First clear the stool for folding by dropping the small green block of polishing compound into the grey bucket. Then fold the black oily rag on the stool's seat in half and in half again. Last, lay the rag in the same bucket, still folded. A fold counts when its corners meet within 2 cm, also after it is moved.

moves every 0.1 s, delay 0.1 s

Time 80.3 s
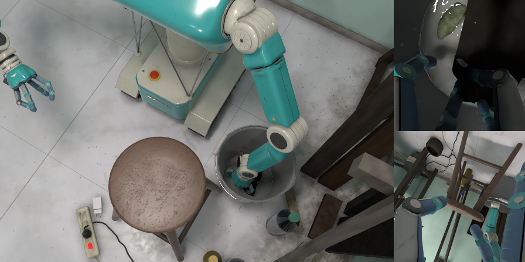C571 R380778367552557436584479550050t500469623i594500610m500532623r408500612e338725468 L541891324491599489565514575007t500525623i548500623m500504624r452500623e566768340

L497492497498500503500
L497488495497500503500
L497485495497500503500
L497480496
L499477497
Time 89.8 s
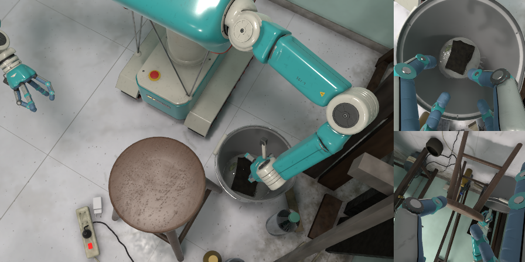C571 R380778367552557436584479550050t500469623i594500610m500532623r408500612e338725468 L551815324498595531566478572039t500524623i548500623m500472623r452500623e588706332

hold
hold
hold
hold
hold
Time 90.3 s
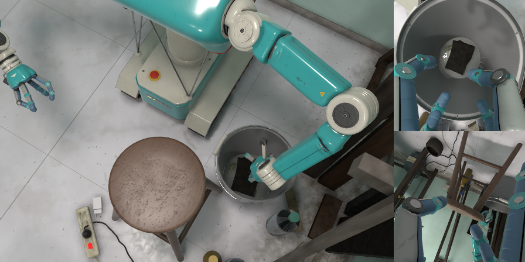C571 R380778367552557436584479550050t500469623i594500610m500532623r408500612e338725468 L551815324498595531566478572039t500524623i548500623m500472623r452500623e588706332

hold
hold
hold
hold
hold
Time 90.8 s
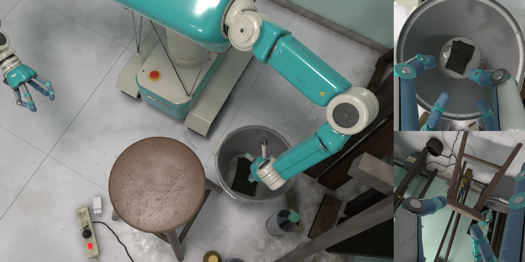C571 R380778367552557436584479550050t500469623i594500610m500532623r408500612e338725468 L551815324498595531566478572039t500524623i548500623m500472623r452500623e588706332

hold
hold
hold
hold
hold
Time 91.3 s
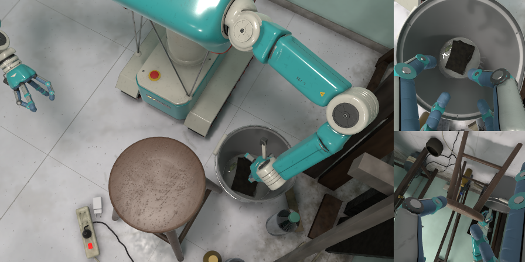C571 R380778367552557436584479550050t500469623i594500610m500532623r408500612e338725468 L551815324498595531566478572039t500524623i548500623m500472623r452500623e588706332

hold
hold
hold
hold
hold
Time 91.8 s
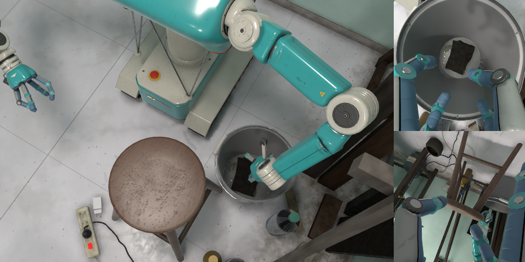C571 R380778367552557436584479550050t500469623i594500610m500532623r408500612e338725468 L551815324498595531566478572039t500524623i548500623m500472623r452500623e588706332

hold
hold
hold
hold
hold
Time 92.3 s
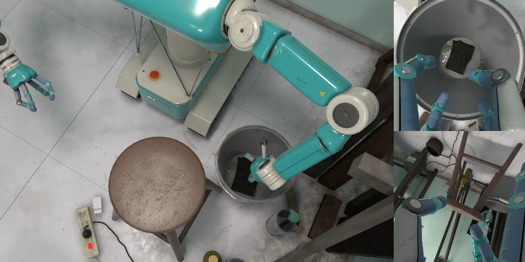C571 R380778367552557436584479550050t500469623i594500610m500532623r408500612e338725468 L551815324498595531566478572039t500524623i548500623m500472623r452500623e588706332

hold
hold
hold
hold
hold
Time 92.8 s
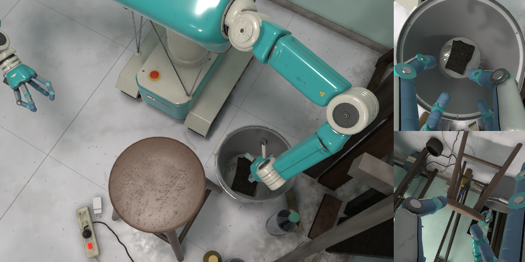C571 R380778367552557436584479550050t500469623i594500610m500532623r408500612e338725468 L551815324498595531566478572039t500524623i548500623m500472623r452500623e588706332

hold
hold
hold
hold
hold
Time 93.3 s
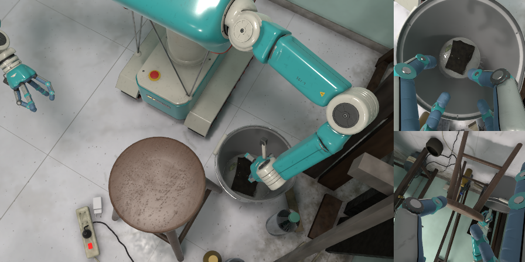C571 R380778367552557436584479550050t500469623i594500610m500532623r408500612e338725468 L551815324498595531566478572039t500524623i548500623m500472623r452500623e588706332

hold
hold
hold
hold
hold
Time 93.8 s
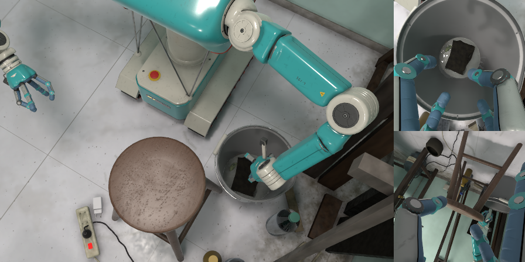C571 R380778367552557436584479550050t500469623i594500610m500532623r408500612e338725468 L551815324498595531566478572039t500524623i548500623m500472623r452500623e588706332

hold
hold
hold
hold
hold
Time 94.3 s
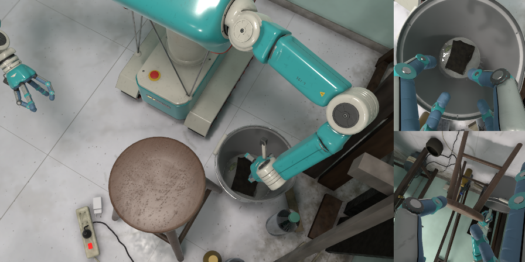C571 R380778367552557436584479550050t500469623i594500610m500532623r408500612e338725468 L551815324498595531566478572039t500524623i548500623m500472623r452500623e588706332

hold
hold
hold
hold
hold
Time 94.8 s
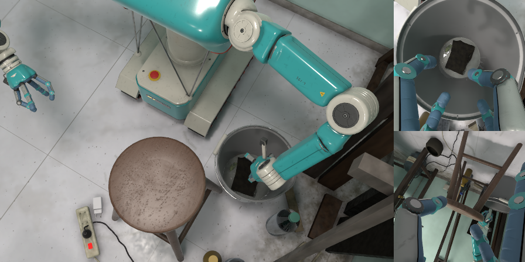C571 R380778367552557436584479550050t500469623i594500610m500532623r408500612e338725468 L551815324498595531566478572039t500524623i548500623m500472623r452500623e588706332

done
